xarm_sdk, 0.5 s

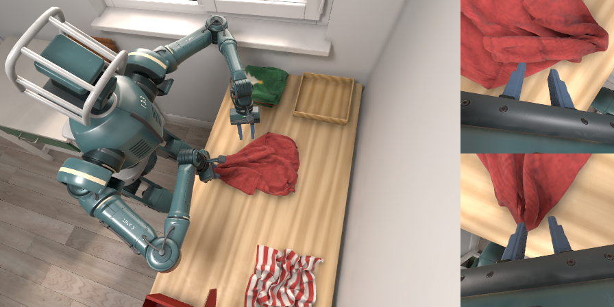R 323 -3 83, 16 20 -97, 56 -82 -8, 34. L 408 166 110, 11 -39 -91, -95 -31 2, 36. Base. Camera 627 -311 1045, -25 37 -89, 94 29 -14
right.set_servo_cartesian([322.7, -2.9, 82.7, -175.4, -14.5, 33.2])
right.set_gripper_position(260)
left.set_servo_cartesian([408.0, 165.6, 110.0, 178.6, -24.0, -71.5])
left.set_gripper_position(275)
base.move(0.0, 0.0, 0.0)

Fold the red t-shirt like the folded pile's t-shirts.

right.set_servo_cartesian([347.1, -10.6, 84.9, -179.9, -19.8, 49.6])
left.set_servo_cartesian([404.5, 150.0, 97.5, 180.1, -24.2, -66.9])
base.move(-0.1, 0.0, 0.0)
